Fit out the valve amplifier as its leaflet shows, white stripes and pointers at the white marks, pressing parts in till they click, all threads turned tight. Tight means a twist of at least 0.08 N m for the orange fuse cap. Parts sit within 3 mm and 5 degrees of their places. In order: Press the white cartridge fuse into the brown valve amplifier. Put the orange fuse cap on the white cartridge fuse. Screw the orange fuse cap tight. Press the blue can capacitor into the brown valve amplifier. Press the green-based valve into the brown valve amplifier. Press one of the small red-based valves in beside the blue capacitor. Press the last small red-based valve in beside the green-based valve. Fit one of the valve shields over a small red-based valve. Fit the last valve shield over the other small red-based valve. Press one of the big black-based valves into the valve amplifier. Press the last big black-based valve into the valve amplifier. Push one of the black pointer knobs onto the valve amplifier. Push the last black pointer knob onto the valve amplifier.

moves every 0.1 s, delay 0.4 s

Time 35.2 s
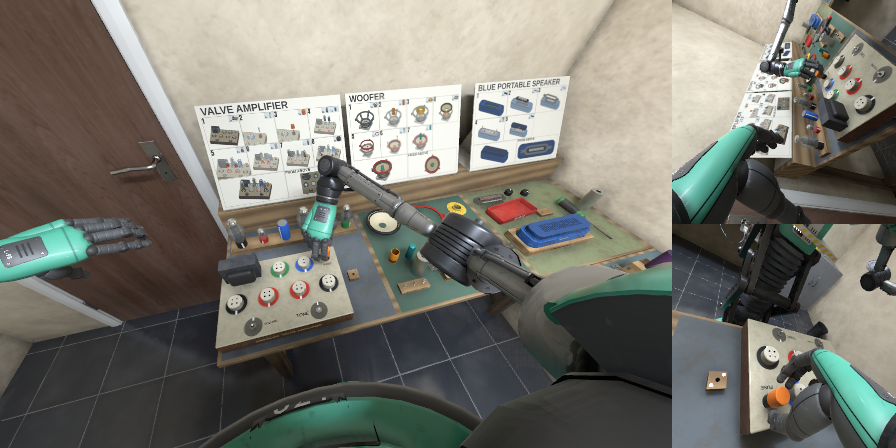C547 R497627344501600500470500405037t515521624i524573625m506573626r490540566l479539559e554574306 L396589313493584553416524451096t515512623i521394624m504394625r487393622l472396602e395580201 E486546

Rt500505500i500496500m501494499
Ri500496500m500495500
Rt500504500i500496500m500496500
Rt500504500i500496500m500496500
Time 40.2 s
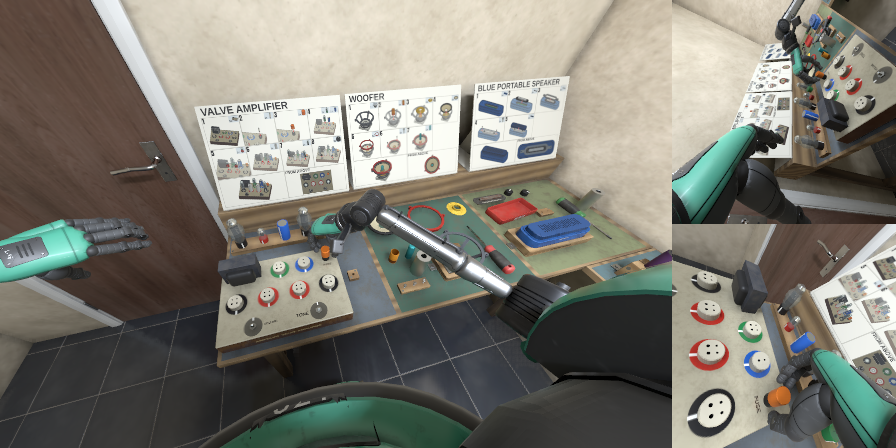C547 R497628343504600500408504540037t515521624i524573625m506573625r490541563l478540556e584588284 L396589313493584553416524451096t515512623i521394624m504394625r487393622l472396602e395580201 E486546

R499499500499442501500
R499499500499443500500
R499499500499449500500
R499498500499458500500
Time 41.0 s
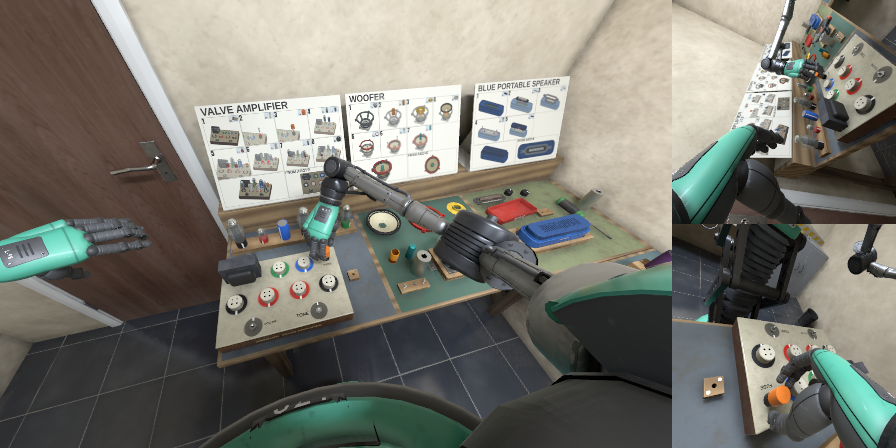C547 R498628344501600500459500409037t515521624i524573625m506573625r490541566l479539559e559573307 L396589313493584553416524451096t515512623i521394624m504394625r487393622l472396602e395580201 E486546

R500500500t500503500i500497500m500498500
Rt500505500i500495500m500495500
Rt500505500i500495500
Rt500505500i500495500m500495500
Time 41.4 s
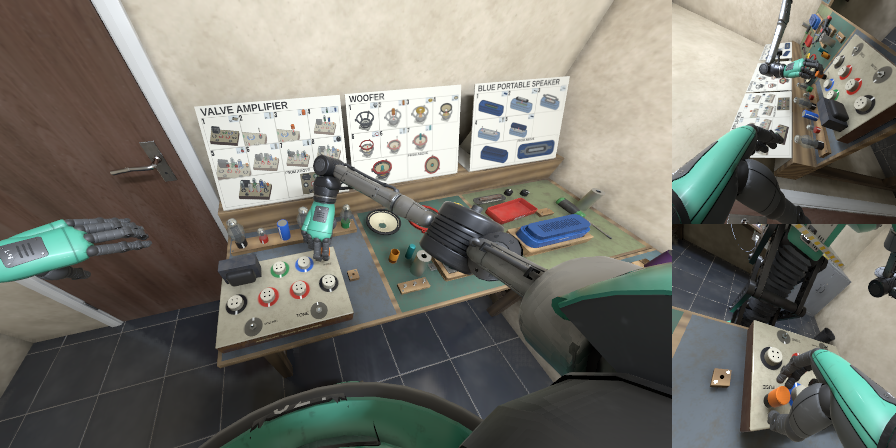C547 R498627344502600500473500404037t515521624i524573625m506573625r490541566l479539559e553570309 L396589313493584553416524451096t515512623i521394624m504394625r487393622l472396602e395580201 E486546

Rt500504500i500495500m500495500
Rt500504500i500495500m500495500
Rt500505500i500497500m500501500
Ri499500500m500501500
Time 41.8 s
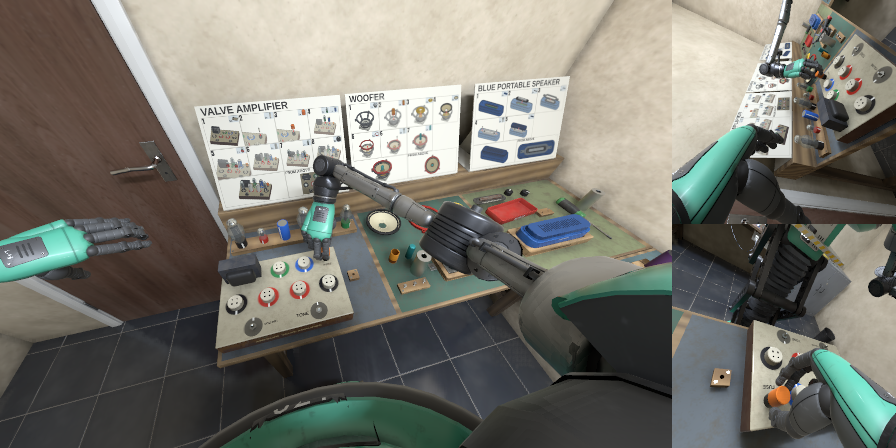C547 R498627344502600500473500404027t515525624i524568625m506568625r490541566l479539559e553570309 L396589313493584553416524451096t515512623i521394624m504394625r487393622l472396602e395580201 E486546

Rt500501499i499498499m500498499
Rt500505499i499495499m500495499r500500499l500500499
R500500500500502500500t501507498i499493498m500494498r500500497l500500497
R500500500500514500500
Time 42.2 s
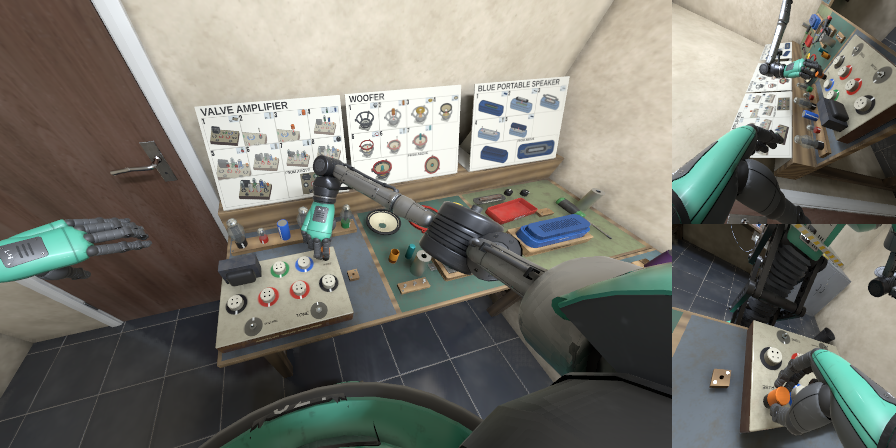C547 R497627344502600500473500404020t515530625i524565626m506566626r490541566l479539559e553570309 L396589313493584553416524451096t515512623i521394624m504394625r487393622l472396602e395580201 E486546

R501500501501528500500t501509497i499493498r500500497l501500497
R501500500501542500500r500500497
R502500500501552501500t501510497m499494498l501501498
R502500500501557501500r500500497l500500498
R501500500501558500500l500500498
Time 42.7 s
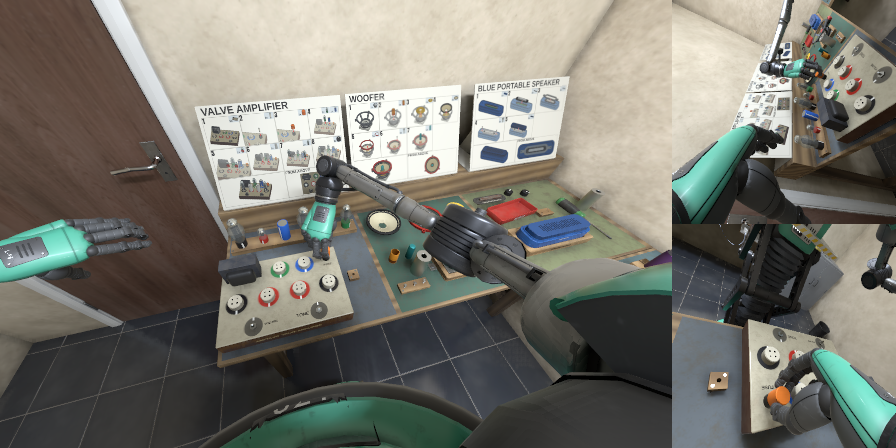C547 R498627344502600499461500408018t515531624i524563625m507565625r490540563l479539557e555571308 L396589313493584553416524451096t515512623i521394624m504394625r487393622l472396602e395580201 E486546

R501500500501559500500m500494498r500501497l500500498
R501500500501559501500
R501500500501558501500
R501500500501555500500t500509498i499492498r500501498l500501499
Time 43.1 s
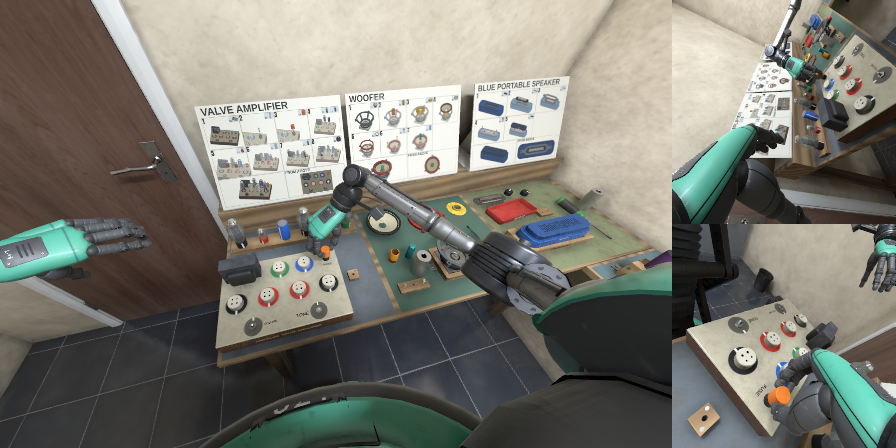C547 R498628344503600500410502457017t515532624i524564626m506565625r490540560l479540554e572579300 L396589313493584553416524451096t515512623i521394624m504394625r487393622l472396602e395580201 E486546

R501500500501543500500
R501500501501529500500
R501500501501521500500
R501500501501520500500
